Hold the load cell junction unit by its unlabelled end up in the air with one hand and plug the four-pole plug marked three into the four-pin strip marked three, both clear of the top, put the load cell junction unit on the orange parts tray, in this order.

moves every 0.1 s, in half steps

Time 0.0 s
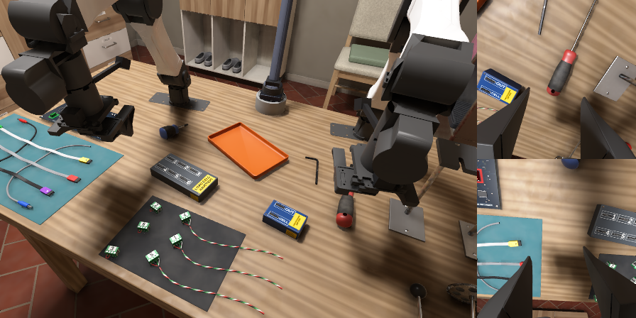C542 R437595370501600502596499473075 L562597339500600501596501474075

hold
R499504486496500501500
R499512464493498504500
R498518433487496507500
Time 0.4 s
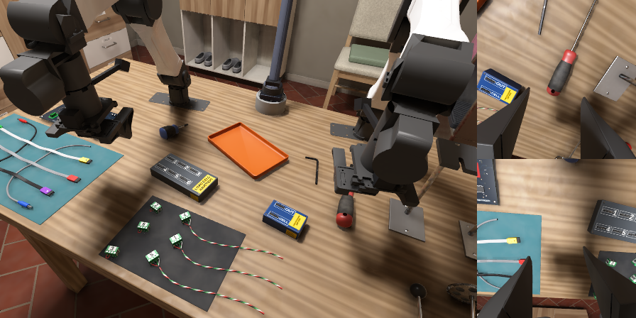C542 R437596368501600500596499473075 L562597339500600501596501474075

R502524402479494508500
R507528386475494509500
R511528383473494510500
R514526381473494510500
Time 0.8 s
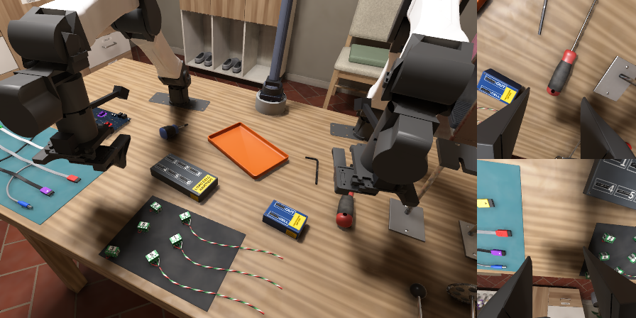C542 R438601347496598483597500478075 L562597339500600501596501474075

R516524382473494508500
R518524382473494508500
R523524385473494508500
R530530390475494505500
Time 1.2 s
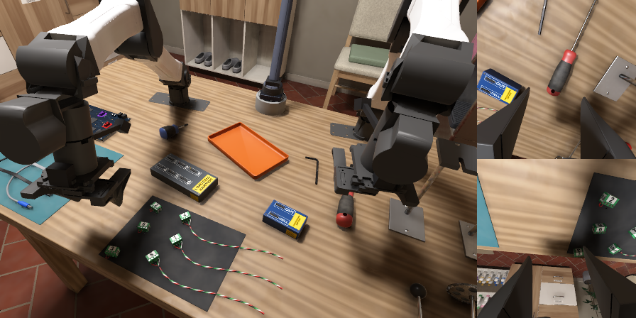C542 R442603325493593464598500482075 L562597339500600501596501474075

R537540401476494505500
R532546428484496503500
R522542457
R512526479
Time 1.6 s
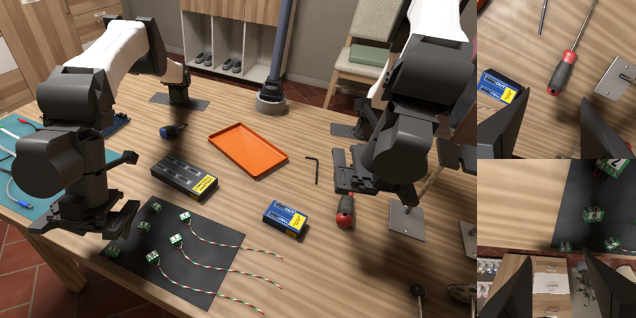C542 R447610315493590456599500484075 L562597339500600501596501474075

R506514489
R504506489496500503500
hold
hold
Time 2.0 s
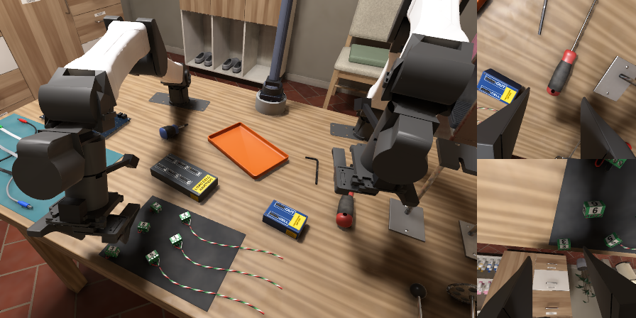C542 R447611313493589454599500484075 L562597339500600501596501474075

hold
R510508500500506498460
R515506495497514496500
R516514490495518497500
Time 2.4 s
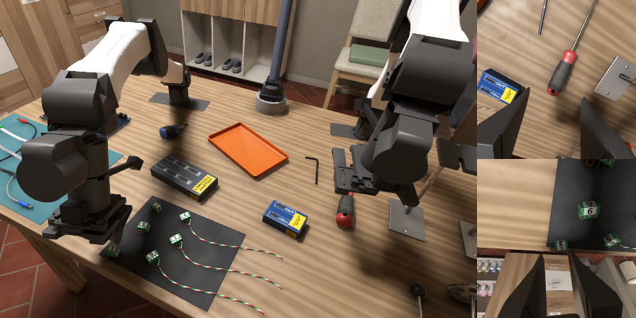C542 R448612313492589454598499481039 L562597339500600501596501474075

R515522485495518497500
R512534487497512496500
R506542489500506498500
R503544493
